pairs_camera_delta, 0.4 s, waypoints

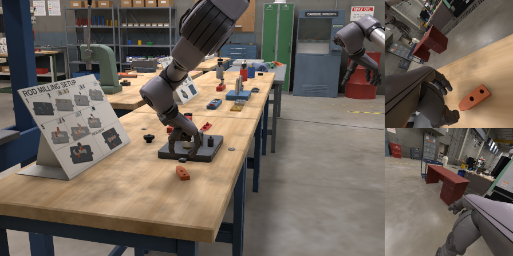R 639 -180 1495, -3 82 57, 96 -13 24, 96, tips 15 -12 123, 26 105 124, 5 106 125, -16 106 122, -40 102 103. L -31 77 1203, -15 88 45, -94 2 -35, 43, tips 15 -18 124, 23 -76 125, 5 -76 125, -11 -40 66, -27 -38 59. Base. Camera 440, 0 -97 -25

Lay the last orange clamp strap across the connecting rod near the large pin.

R: position x=+0 y=+0 z=+0 thumb thumb_x=+0 thumb_y=+0 thumb_z=+0 index index_x=+0 index_y=+0 index_z=+0 middle middle_x=+0 middle_y=+0 middle_z=+0 ring ring_x=+0 ring_y=+0 ring_z=+0 little little_x=+0 little_y=+0 little_z=+0 | L: position x=-1 y=+26 z=-25 rotation rx=+1.6 ry=+5.2 rz=-2.3 grip=+1 thumb thumb_x=+0 thumb_y=+0 thumb_z=+0 index index_x=+0 index_y=+0 index_z=+0 ring ring_x=+0 ring_y=+0 ring_z=+0 little little_x=+0 little_y=+0 little_z=+0 | base forward=+0 left=+0 turn_left=+0.0
